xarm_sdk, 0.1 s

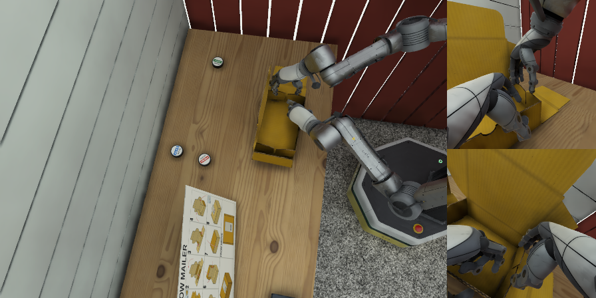R 735 86 94, -9 7 -99, 96 27 -6, 65, tips 12 11 134, 25 91 136, 7 93 136, -11 91 131. L 665 111 67, 18 -58 -80, -97 4 -25, 20, tips 15 -25 123, 17 -76 124, 7 -47 80, -11 -43 71. Base. Camera 570 771 1388, 21 -27 -94, -89 -44 -7
right.set_servo_cartesian([735.1, 85.9, 93.9, -176.4, -5.3, 105.2])
right.set_gripper_position(529)
right.move_thumb(12.1, 11.1, 134.0)
right.move_index(24.7, 90.7, 135.5)
right.move_middle(7.0, 93.0, 135.7)
right.move_ring(-11.1, 91.1, 131.0)
left.set_servo_cartesian([665.3, 111.4, 66.9, -162.5, -33.4, -102.4])
left.set_gripper_position(165)
left.move_thumb(15.5, -25.3, 122.6)
left.move_index(17.3, -76.0, 124.0)
left.move_middle(6.9, -47.4, 80.4)
left.move_ring(-10.7, -43.4, 71.1)
base.move(0.0, 0.0, 0.0)

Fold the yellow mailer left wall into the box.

right.set_servo_cartesian([732.0, 83.7, 86.4, -174.8, -5.4, 105.0])
right.set_gripper_position(520)
right.move_thumb(11.9, 11.0, 133.9)
right.move_index(24.7, 90.2, 135.5)
right.move_middle(6.3, 90.3, 136.3)
right.move_ring(-11.1, 90.9, 131.0)
left.set_servo_cartesian([666.0, 111.3, 66.9, -162.5, -33.4, -102.4])
left.set_gripper_position(154)
left.move_thumb(15.5, -26.4, 122.4)
left.move_middle(7.0, -47.5, 80.5)
left.move_ring(-10.6, -43.4, 71.2)
base.move(0.2, 0.0, 0.0)
